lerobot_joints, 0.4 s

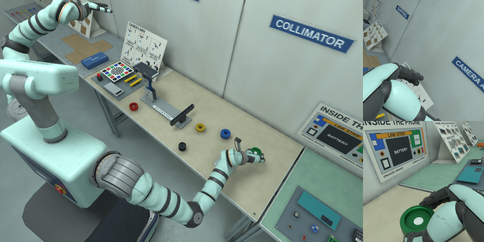R joints 12 45 7 87 15 -61 135, 543 -592 82, 81 0 -59, 0 -100 0, 49, tips 13 11 105, 18 73 108, 3 73 106. L joints 109 78 -55 108 -148 94 -61, 557 208 595, 77 -57 -27, -55 -82 16, 81, tips 13 10 103, 18 -89 104, 3 -89 105. Torso joints 253. Base. Camera -81 -520 955, 55 31 -78, 49 -87 0
{"right_j1.pos": 11.7, "right_j2.pos": 45.3, "right_j3.pos": 7.3, "right_j4.pos": 86.7, "right_j5.pos": 15.4, "right_j6.pos": -60.5, "right_j7.pos": 135.3, "right_grip.pos": 61, "right_thumb_x.pos": 13.2, "right_thumb_y.pos": 11.1, "right_thumb_z.pos": 104.6, "right_index_x.pos": 17.9, "right_index_y.pos": 73.0, "right_index_z.pos": 107.6, "right_middle_x.pos": 3.2, "right_middle_y.pos": 72.6, "right_middle_z.pos": 105.6, "left_j1.pos": 108.6, "left_j2.pos": 77.9, "left_j3.pos": -54.9, "left_j4.pos": 108.4, "left_j5.pos": -147.9, "left_j6.pos": 94.2, "left_j7.pos": -61.2, "left_grip.pos": 100, "left_thumb_x.pos": 12.7, "left_thumb_y.pos": 10.3, "left_thumb_z.pos": 103.3, "left_index_x.pos": 17.8, "left_index_y.pos": -89.0, "left_index_z.pos": 104.3, "left_middle_x.pos": 3.4, "left_middle_y.pos": -89.5, "left_middle_z.pos": 105.3, "t1.pos": 252.9, "forward.pos": 0.0, "left.pos": 0.0, "turn_left.pos": 0.0}

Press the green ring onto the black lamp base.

{"right_j1.pos": 0.8, "right_j2.pos": 38.1, "right_j3.pos": 9.4, "right_j4.pos": 110.8, "right_j5.pos": 14.5, "right_j6.pos": -76.5, "right_j7.pos": 141.2, "right_grip.pos": 42, "right_thumb_x.pos": 13.7, "right_thumb_y.pos": 36.5, "right_thumb_z.pos": 98.8, "right_index_x.pos": 17.6, "right_index_y.pos": 64.3, "right_index_z.pos": 107.7, "right_middle_x.pos": 4.1, "right_middle_y.pos": 55.4, "right_middle_z.pos": 102.2, "left_j1.pos": 108.6, "left_j2.pos": 77.9, "left_j3.pos": -54.9, "left_j4.pos": 108.3, "left_j5.pos": -147.9, "left_j6.pos": 94.2, "left_j7.pos": -61.3, "left_grip.pos": 100, "left_thumb_x.pos": 12.7, "left_thumb_y.pos": 10.2, "left_thumb_z.pos": 103.3, "left_index_x.pos": 17.8, "left_index_y.pos": -89.0, "left_index_z.pos": 104.3, "left_middle_x.pos": 3.4, "left_middle_y.pos": -89.5, "left_middle_z.pos": 105.3, "t1.pos": 252.7, "forward.pos": 0.0, "left.pos": 0.0, "turn_left.pos": 0.0}
